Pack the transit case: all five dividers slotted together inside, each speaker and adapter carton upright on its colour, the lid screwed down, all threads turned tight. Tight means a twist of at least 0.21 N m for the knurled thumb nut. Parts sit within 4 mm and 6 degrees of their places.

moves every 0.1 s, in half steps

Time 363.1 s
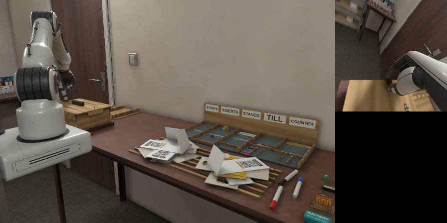C514 R329580657500600500466500594001t508552677i535584679m509564598r486559587l469558579e370475534

Rt512505498i493494497
Rt512506498i493493497
Rt512508497i494492497
Rt511509497i495491497
Rt506500500i496500500
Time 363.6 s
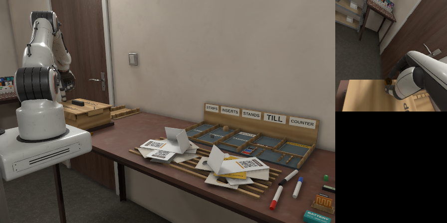C514 R329580657500600500466500594009t519545677i524588678m509564598r486559587l469558579e370476534

Rt503498500i498503500
Rt501496500i499505500
Rt499497499i502503499
Rt492500500i508501500
Rt485505500i514496500
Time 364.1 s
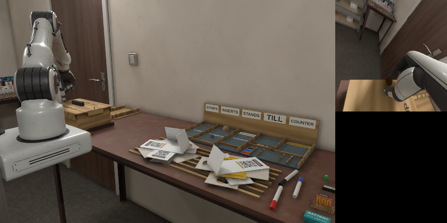C514 R329580657500600500466500594015t518541677i525592678m509564598r486559587l469558579e370475534

Rt484509500i515492500
Rt490509500i509492500
Rt499509499i502492499
Rt506510499i496490498
Rt508510499i494489498
